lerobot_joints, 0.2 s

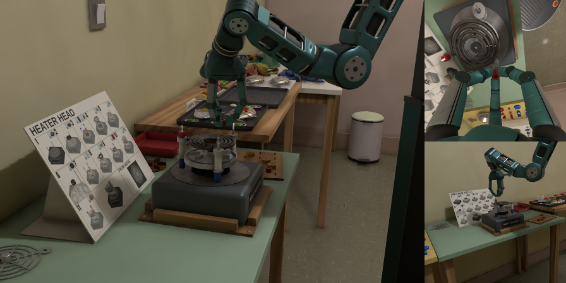R joints 9 18 104 -41 -107 -120, 457 -128 238, 0 0 -100, -6 100 0, 10, tips 0 -13 152, 12 7 152, -11 6 152. Torso joints 839. Base. Camera 908 832 517, -39 -87 -30, -91 40 1
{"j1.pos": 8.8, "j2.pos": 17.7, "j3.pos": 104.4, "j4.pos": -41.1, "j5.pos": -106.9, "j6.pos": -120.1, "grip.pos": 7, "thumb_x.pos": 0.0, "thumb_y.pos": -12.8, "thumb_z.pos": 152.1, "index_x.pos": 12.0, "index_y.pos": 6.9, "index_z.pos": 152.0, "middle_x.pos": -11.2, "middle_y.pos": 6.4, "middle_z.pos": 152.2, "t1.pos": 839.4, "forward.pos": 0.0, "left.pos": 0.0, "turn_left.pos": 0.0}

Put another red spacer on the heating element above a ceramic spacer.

{"j1.pos": 6.9, "j2.pos": 19.2, "j3.pos": 101.5, "j4.pos": -41.1, "j5.pos": -106.7, "j6.pos": -117.8, "grip.pos": 0, "thumb_x.pos": 0.0, "thumb_y.pos": -3.0, "thumb_z.pos": 147.2, "index_x.pos": -1.3, "index_y.pos": -0.7, "index_z.pos": 144.5, "middle_x.pos": 2.0, "middle_y.pos": -0.7, "middle_z.pos": 145.0, "t1.pos": 839.4, "forward.pos": 0.1, "left.pos": 0.0, "turn_left.pos": 0.0}
